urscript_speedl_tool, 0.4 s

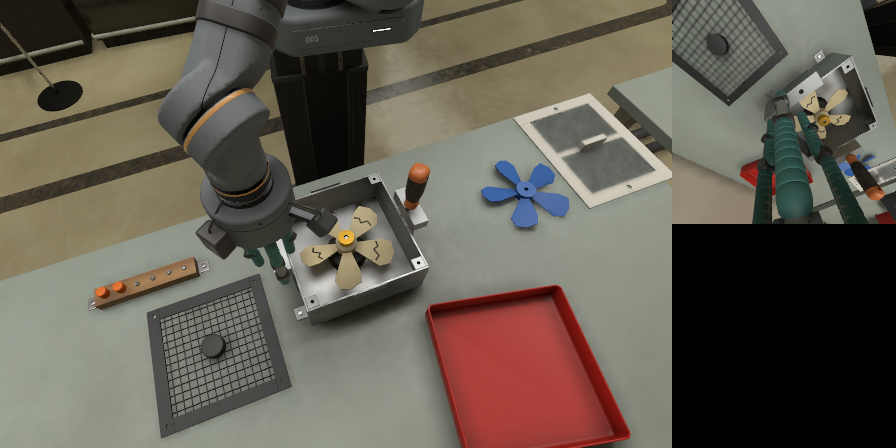R -113 532 246, 0 100 0, -41 0 91, 45. Base. Camera 687, -4 86 50, 100 4 0

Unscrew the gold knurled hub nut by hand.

speedl(in_tool([-0.128, 0.039, 0.000, 0.00, 0.00, 2.11]), a=5)
rq_move(166)
set_base([0.000, 0.000, 0.000])
